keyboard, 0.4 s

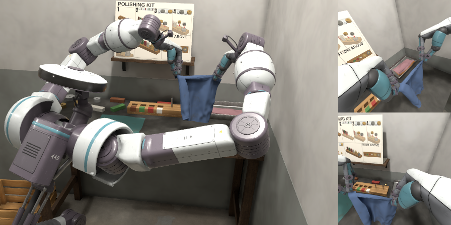R 231 465 1402, -49 87 10, 21 0 98, 0, tips 20 50 154, 30 61 155, 6 61 155. L 50 456 1428, 22 97 -13, -53 0 -85, 0, tips 21 -47 151, 30 -58 153, 6 -57 153. Base. Camera 1582, 1 43 91, 100 -3 0

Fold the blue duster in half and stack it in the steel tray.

-
